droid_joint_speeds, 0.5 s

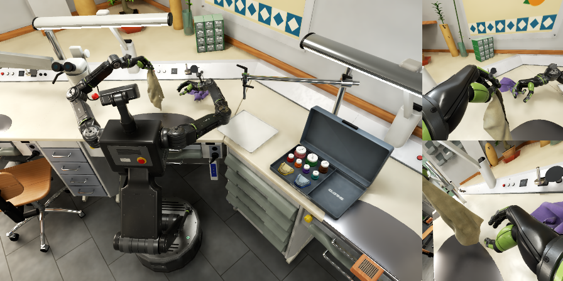R joints 78 46 -74 69 143 -57 2, 572 -133 139, -38 82 -42, 91 41 0, 33, tips 15 23 124, 24 71 125, 6 71 125, -10 40 66, -21 39 60. L joints 104 38 -72 92 89 -55 54, 551 26 321, 6 -61 -79, -94 24 -26, 0, tips 19 -54 119, 31 -56 126, 5 -43 120, -10 -43 56, -22 -42 51. Torso joints 356. Base. Camera -938 -536 1235, 69 10 -71, 8 -99 -6

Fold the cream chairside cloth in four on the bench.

[0.00, 0.00, 0.00, 0.00, 0.00, 0.00, 0.00, 0.66, 0.000, 0.000, 0.000, 0.000, 0.000, 0.000, 0.000, 0.000, 0.000, 0.000, 0.000, 0.000, 0.000, 0.000, 0.000, -0.03, 0.12, -0.06, 0.37, -0.74, 0.24, 0.46, 1.00, 0.000, 0.000, 0.000, 0.000, 0.000, 0.000, 0.000, 0.000, 0.000, 0.000, 0.000, 0.000, 0.000, 0.000, 0.000, 0.000, 0.000, 0.000, 0.000]
